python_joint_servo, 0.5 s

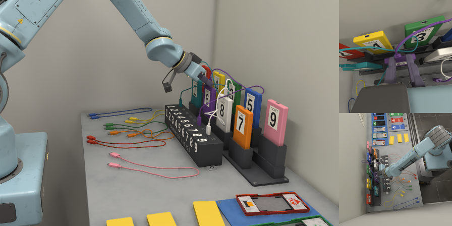R joints -44 42 -19 101 -123 20 143, 666 265 973, 81 0 -59, -1 -100 -1, 21. Torso joints 521. Base. Camera 254 -732 1212, 27 91 -31, 96 -27 3
arm.servo_j([-0.760, 0.731, -0.329, 1.769, -2.147, 0.350, 2.493])
arm.gripper.move(0.021)
torso.move(0.521)
base.move(0.000, 0.000, 0.000)

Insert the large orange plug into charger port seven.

arm.servo_j([-0.934, 0.681, -0.536, 1.823, -1.761, 0.163, 2.266])
